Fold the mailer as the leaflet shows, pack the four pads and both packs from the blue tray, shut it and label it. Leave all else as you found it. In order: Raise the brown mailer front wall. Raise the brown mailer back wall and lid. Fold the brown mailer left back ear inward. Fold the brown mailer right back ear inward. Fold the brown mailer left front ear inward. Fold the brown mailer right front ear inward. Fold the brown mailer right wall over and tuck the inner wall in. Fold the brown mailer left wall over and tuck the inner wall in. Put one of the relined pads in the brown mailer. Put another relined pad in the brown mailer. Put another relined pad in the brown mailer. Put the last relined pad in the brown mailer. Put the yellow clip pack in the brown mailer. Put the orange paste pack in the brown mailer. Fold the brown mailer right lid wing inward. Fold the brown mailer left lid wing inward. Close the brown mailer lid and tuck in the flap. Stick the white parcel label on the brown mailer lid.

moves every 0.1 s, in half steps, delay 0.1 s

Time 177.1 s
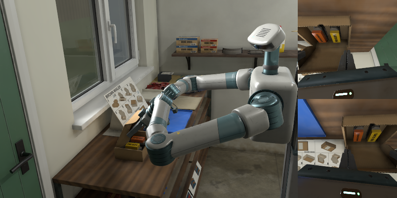C521 R481674625433569527455492411002e561640682 L466674582430569518481507402002e507641486

R527530501520492537500e523544511 L522534485508510540500
R524534500520494537500e520548506 L521538488508506540500
R522536500519494535500 L519538489508506540500
R520538500520496537500 L516542488508506540500e531562472
R517538499519496535500 L516544488509506538500e535562475
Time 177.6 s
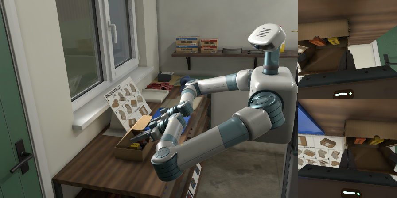C521 R485681624415543531463495407002e566649685 L470680580414543527472504404002e512653478

R513528498514498524500 L514534491507504528500e525544484
hold
hold
hold
L505508496
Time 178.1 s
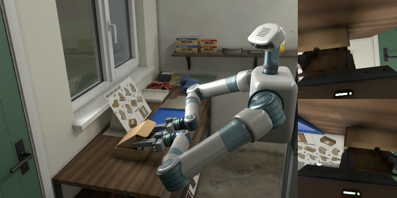C521 R487686624409525532466497406002e568656684 L472685579408524531469502405002e516661476

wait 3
R504500498 L505508496500500496500
hold
R503500496
hold
hold
L505506496500500496520
R502500499499500498500
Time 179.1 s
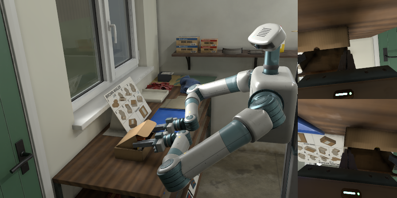C521 R487686624409525532466497406002e568656683 L472685579408524531469503405002e517661475

hold
R502500499
L517490490
L549478472500498500500
L548464453500498496500e506486466
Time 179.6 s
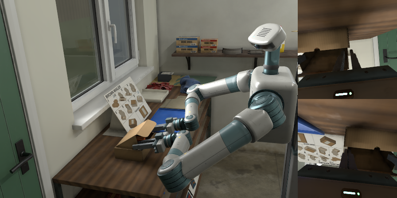C521 R487686624409525532466497406002e568656683 L472686578408526531469503405022e517661475

L514458440500500487500e503456441
L466460447500502476500e495424429
L443468469499506465500
L439476493499508456500
L443478507499510452500
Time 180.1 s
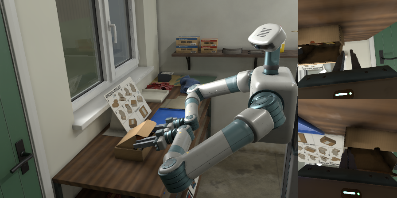C521 R487686624409525532466497406002e568656684 L473679568412535531469506405022e517653465

L450480517501510451500
L457482527501510451500
L465486543501510451500
L473492559501510451500e469446546
L481496573501510451500
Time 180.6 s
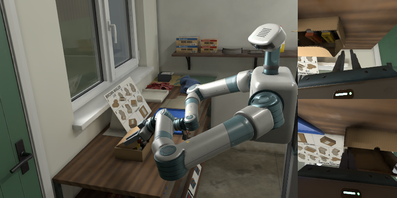C521 R487686624409525532466497406002e568656684 L462676572431562536467517407022e514638463

L486496578501510451500
L488496581501510451500
L488496581502510453500
L492506590502510457500
L500522602502508466500
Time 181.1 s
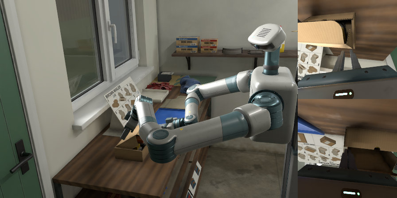C521 R487686624409525532466497406002e568657684 L458676587459582540469529409022e507630478

L509534593502504477500e484512598
L513540560501502488500
L514532524
hold
L505508497500500500500
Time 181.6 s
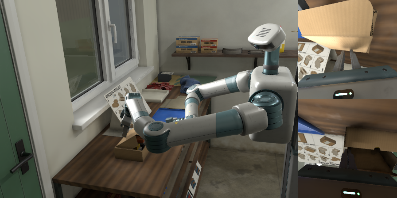C521 R487686624409525532466497406002e568656683 L459682603474587542471534411022e504631494

hold
hold
hold
R502500499499500498520
hold
hold
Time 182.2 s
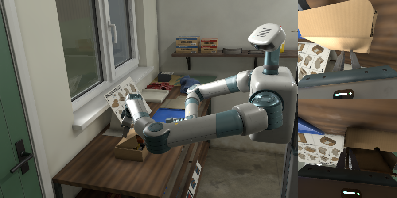C521 R487687624409525532466497406022e568657683 L459682603474587542471534411022e504632494

hold
R521490501
R555476503500498500500e510492517
R573462519498496496500
R563454545493496490500
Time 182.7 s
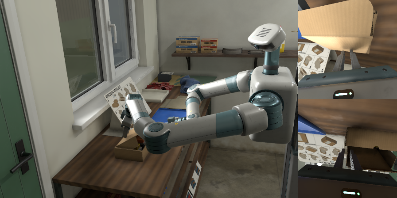C521 R492685624409526532467497406022e569656684 L459682603474587542471534411022e504632494

R542454555489496481500 L504504500
R528456544483494473500e541438567
R522462523477492466500e529434553
R522464505474492464500e521432543
R522468494473492462500
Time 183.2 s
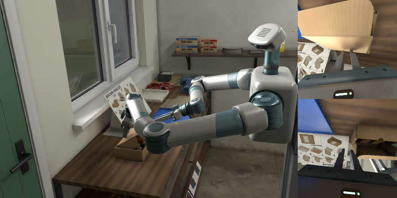C521 R500676632413543524470492405022e577647697 L459682603474587542471534411022e504632494

R521470488476492463500
R518476478476492463500
R514482465475492461500
R510488451473492462500
R507492444473492462500e479470488
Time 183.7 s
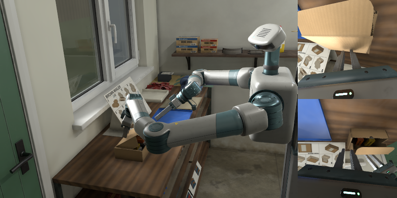C521 R503672628427567510471483406022e578636702 L459682603474587542471534411022e504632494

R506494438473490462500e473470480
R505496436473490462500
R504496429473490462500
R500498420474490464500
R492504409478492468500
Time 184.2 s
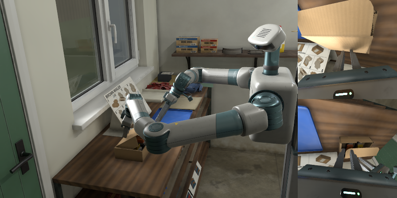C521 R504671615447585492471473408022e573630698 L459682603474587542471534411022e504632494

R483516393
R477528405493498490500
R478538440
R480544476
R483544501
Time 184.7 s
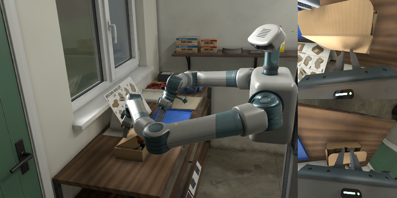C521 R500676598458589484470469410022e562633685 L459682603474587542471534411022e504632494

R479542508
R473536508
R466530512500500500500e501510497
R461524512
R466516512 L504504498
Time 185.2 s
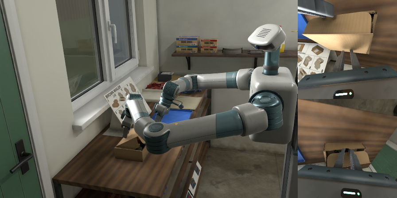C521 R494684600458589483470469410022e562638684 L459683603474587542471534411022e504632494

L506510499
L508516498
R496500502 L510522498
L510524498
L508526498
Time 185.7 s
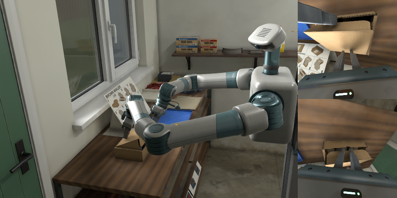C521 R491685601459589483470469410022e562638684 L460684602474587542471534411022e504633494

L508526498
hold
hold
R495498504
hold
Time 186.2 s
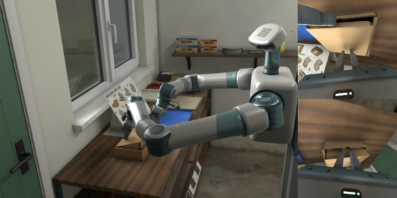C521 R491685600459590483471469409022e562638684 L460685602473587542470534411022e505634493

hold
R529482510501502502510
R563466521
R579448551
R573440580503498501500
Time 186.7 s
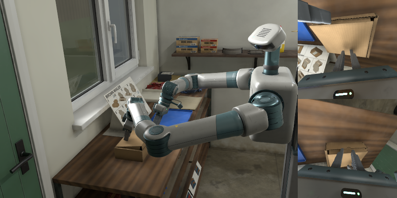C521 R496683602459590483470469410032e563637686 L461687602474587542471534411022e505634493

R553442608510490502500 L503506501
R535452621519482502500 L502512499
R520466621529474500500e559454563 L502516499
R507476618533470500500e546452547 L502520499
R500482613536468501500e544456541 L500520500
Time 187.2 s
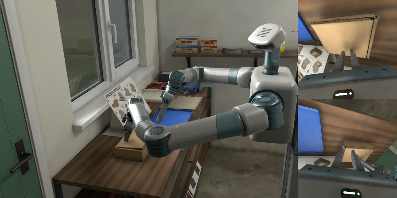C521 R505673624459590488480479404032e576630701 L461688602474587542471534411022e505635493

R499486611537466503500 L500518500
R499484611538466502500 L500514500
R498486612538468502500
R496486613538468502500
R495484611537468503500 L502508499
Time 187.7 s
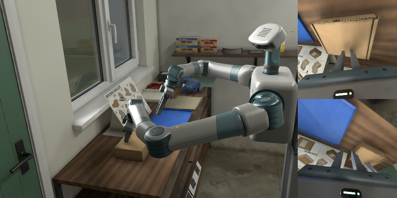C521 R505670646459591502504504400032e585622709 L461689602474587542471534411022e505636493

R497484610537466503500 L503474496
R497484610537468503500 L507436492
R497482610537468503500e548478526 L518404478e496448478
R498478607537468503500 L531386463
R499480606538466502500 L540390450
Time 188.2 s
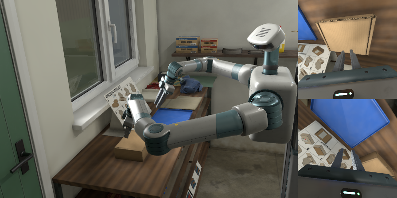C521 R504668669455588515526529408032e595618715 L462680601474587542471534411022e504632492

R498480607538466502500 L544394444
R496482608538466502500 L545398441
R494482609537468503500 L544404444
R495480606537468503500 L533430458
R495480606537468503500
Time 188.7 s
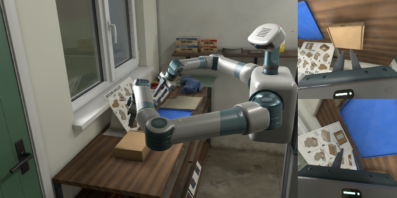C521 R503664691449582526546551427032e607616720 L471659590474587542471534411022e505621481

R495480606537466504500e558494519
R493482607537466503500
R495480606537466503500
R497480605537468503500
R496480604537468504500
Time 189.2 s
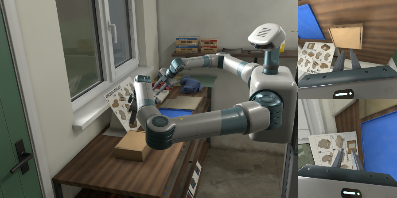C521 R501661713441574533559567455032e618615724 L472656588474587542471534411022e506619479

R496480599535468503500
R498486572526478503500
R500490538
R501494511505496502500
hold
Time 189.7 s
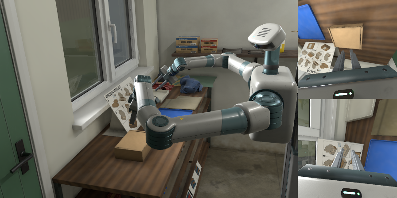C521 R501658729434567536564574479032e628616726 L472656588474587542471534411022e506619479

hold
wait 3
R500496496
hold
hold
B500498500
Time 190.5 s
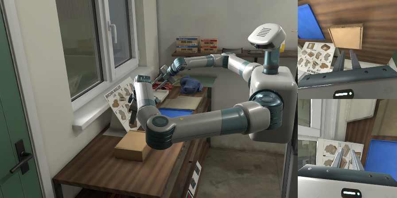C521 R500658729434566535564574479032e628616726 L472656588474587542471534411022e506619479

B500494500
B500487500
B500480500
B500473500
B500466500
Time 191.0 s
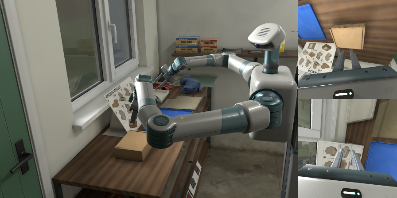C521 R502657733434566536564574479032e629616731 L473656592474587542471535411022e507619484

B500459500
B500453500
B500448500
B500443500
B500438500
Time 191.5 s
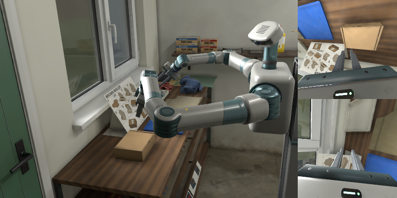C521 R508658753434566536564574479032e635616751 L480656613474587542471534411022e514619504

B500434500
B500430501
B500427501
B500425500
B500424500
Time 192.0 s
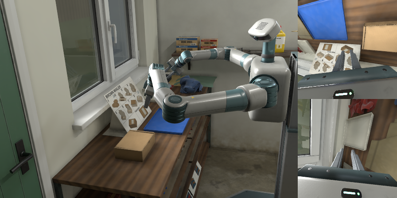C521 R518658786434566535564574479032e645616783 L490656645474587542471534411022e524619536

B500423500
B500422500
B500422500
B500423500
B500425500
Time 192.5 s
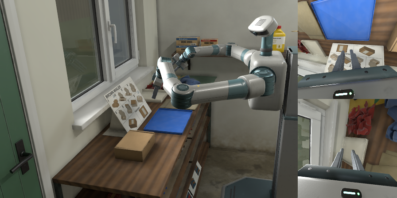C521 R530658824434566535564574479032e657616821 L502656683474587542471534411022e536619574

B500428500
R502496495 B501431501
B501435501
B500439500
B500443500
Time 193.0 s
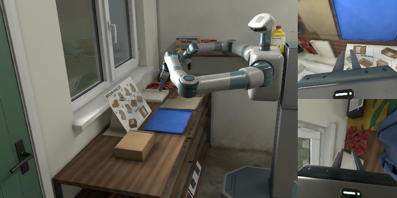C521 R541658858434566535564574479032e668616856 L513656717474587542471534411022e547619608

B500448500
B500454500
B500461500
B500467500
B500474500
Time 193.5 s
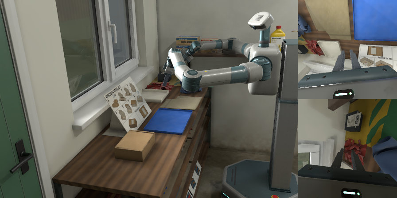C521 R548658883434566535564574479032e675616880 L520656742474587542471534411022e555619632

B500481500
B500488500
hold
hold
hold
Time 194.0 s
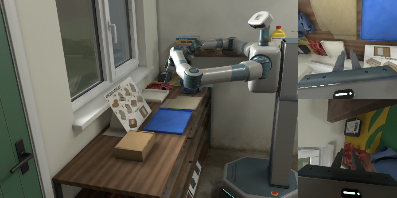C521 R551658891434566535564574479032e678616888 L523656750474587542471534411022e557619641

hold
hold
hold
hold
hold
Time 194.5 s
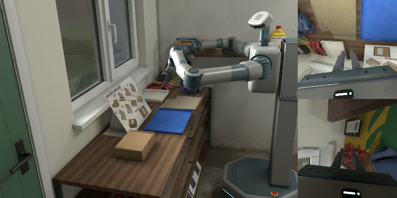C521 R551658891434566535564574479032e678616888 L523656750474587542471534411022e557619641

hold
L531490510507512506500
L561482522513526509500
L588474531518536514500
L598472533520540515500
L600472534520540515500
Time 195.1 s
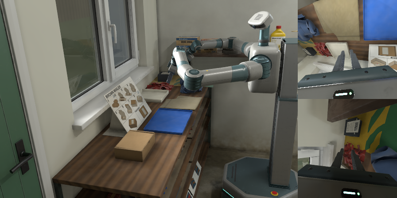C521 R551658891434566535564574479032e678616888 L530654753475584549460537416022e558620638

L599472535519542513500
L599472535519542513500
L600472534519542513500
L602472534520542515500e504518494
L601472532522540514500e505516496
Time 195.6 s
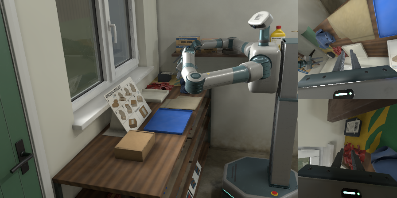C521 R551658891434566535564574479032e678616888 L550649760484574565435542437022e559624635

L601472532522540514500
L601472532521542512500
L601470532519542513500
L604472533519542513500
L604472533520542515500
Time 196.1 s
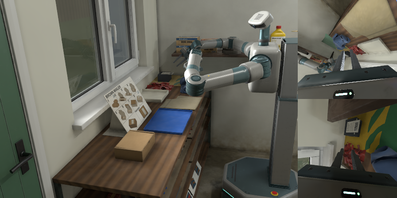C521 R551658890434566535564574479032e678616888 L570643767498563578416541464022e560628635

L603472531520542515500
L602470529520540515500
L604472528520540515500
L604472528522540514500
L599474526519540513500
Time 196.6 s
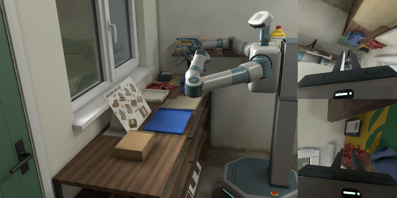C521 R551658891434566535564574479032e678616888 L591638774515552584406535495022e558632641

L570480518515528508500
L541488507
L515494499503506501500
hold
hold
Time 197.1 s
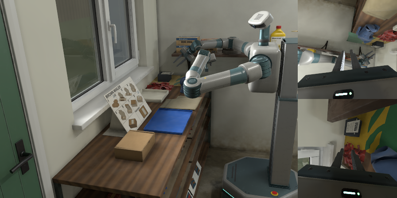C521 R551658891434566535564574479032e678616888 L604635777527546585405529515022e557634646

hold
B501504500
B503515500
B507531500
B510545500
